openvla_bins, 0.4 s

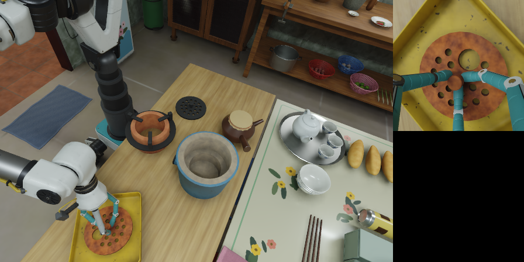R -281 304 712, 3 79 61, -41 -54 73, 13, tips 0 -17 199, 9 6 199, -9 5 199. Camera 1539, 9 -60 -80

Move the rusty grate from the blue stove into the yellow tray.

129 119 116 128 128 128 27 128 122 129 134 132 129 122 132 129
